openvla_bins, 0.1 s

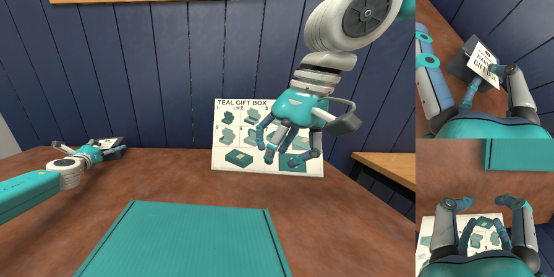R 143 31 287, -14 85 51, -67 -47 58, 49, tips 0 -32 123, 32 0 123, 0 31 123, -32 0 123. L -451 43 577, -27 -26 93, -3 -96 -28, 20, tips 0 17 123, 96 0 108, 0 -17 123, -93 0 111. Base. Head 0 22. Camera 331, 0 -93 -37

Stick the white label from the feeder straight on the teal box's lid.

128 128 128 128 128 128 101 128 128 128 128 128 128 128 128 128 128 128 128 128 128 128 128 128 128 36 128 126 128 128 128 128 128 129 128 128 128 128 128 128 128 128 128
